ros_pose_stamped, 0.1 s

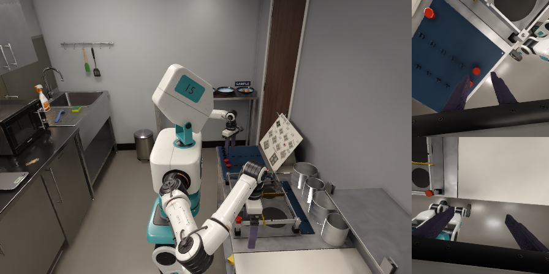R 329 -330 310, 0 0 -100, 0 -100 0, 128. L 320 471 159, 0 0 -100, -63 -77 0, 52. Base. Camera 188 -986 1046, -2 88 -47, 100 2 -1
right_pose: {position: {x: 0.3295, y: -0.3301, z: 0.3104}, orientation: {x: -1.000, y: 0.000, z: 0.000, w: 0.001}}
right_gripper: {position: 0.1280}
left_pose: {position: {x: 0.3201, y: 0.4706, z: 0.1589}, orientation: {x: -0.942, y: 0.336, z: 0.002, w: 0.000}}
left_gripper: {position: 0.0520}
base: {forward: 0.0000, left: 0.0000, turn_left: 0.000}

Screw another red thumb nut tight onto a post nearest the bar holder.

left_pose: {position: {x: 0.3197, y: 0.4926, z: 0.1439}, orientation: {x: -0.957, y: 0.291, z: 0.002, w: 0.000}}
